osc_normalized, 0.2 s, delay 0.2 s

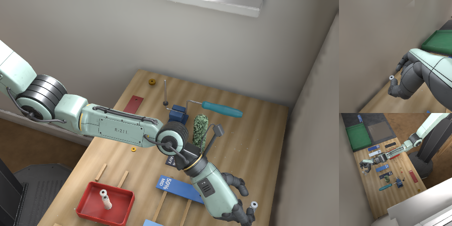R 828 -305 99, 74 3 -68, 5 -100 0, 16, tips 22 31 129, 23 81 131, 8 52 89, -13 48 79. Base. Camera 611 -632 859, 3 64 -76, 100 -6 -1

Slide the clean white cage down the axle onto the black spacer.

[0.007, -0.001, -0.009, 0.000, 0.000, 0.000, 0.71, 0.000, 0.000, 0.000, 0.000, 0.000, 0.000, 0.000, 0.000, 0.000, 0.000, 0.000, 0.000, 0.000, 0.000, 0.000]
